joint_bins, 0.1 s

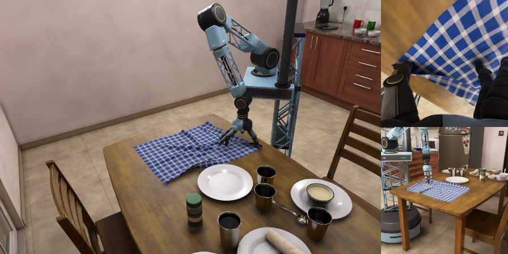R joints -46 51 35 138 81 -26 -15, 141 397 24, 0 1 -100, 100 8 0, 152, tips 0 -91 176, 30 124 157, 0 88 178, -30 124 157. Torso joints 540. Camera 0 1835 968, 26 -83 -50, -96 -27 -5

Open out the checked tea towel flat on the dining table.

128 128 128 128 127 128 129 255 128 128 128 128 128 128 128 128 128 128 128 128 128
